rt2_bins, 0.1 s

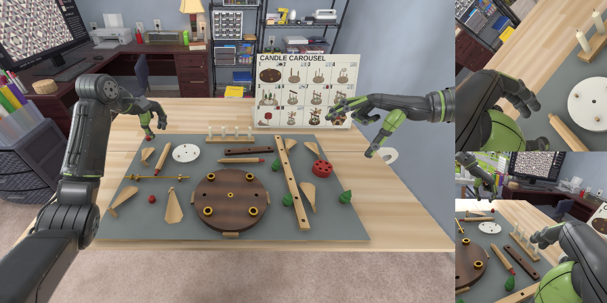R 471 -282 231, -2 55 -84, 71 59 37, 96, tips 15 -12 123, 24 105 124, 6 106 125, -10 40 66, -21 39 60. L 631 233 126, 7 -2 -100, -93 36 -7, 32, tips 15 -23 125, 24 -70 125, 7 -70 125, -10 -40 66, -22 -39 59. Base. Head 0 42. Camera 107 -1 502, 74 0 -67, 0 -100 0

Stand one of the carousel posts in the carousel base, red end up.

0 128 128 128 128 128 128 0 128 128 128 128 128 128 128 128 128 128 128 128 128 128 128 126 128 125 129 127 113 169 128 128 128 128 128 128 128 128 128 128 128 128 128 128 128 128 128 128 128 128
